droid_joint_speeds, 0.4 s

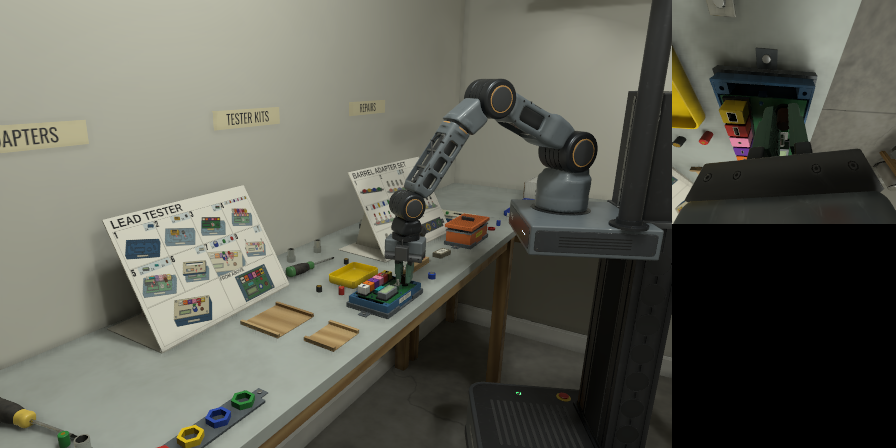R joints -31 56 88 0 35 -47, 494 259 54, 0 0 -100, -98 21 0, 14. Torso joints 584. Base. Camera 479 1469 540, 15 -95 -28, -99 -16 -1

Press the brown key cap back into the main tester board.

[0.00, 0.06, -0.04, 0.00, -0.02, 0.00, 1.00, 0.000, 0.000, 0.000, 0.000]
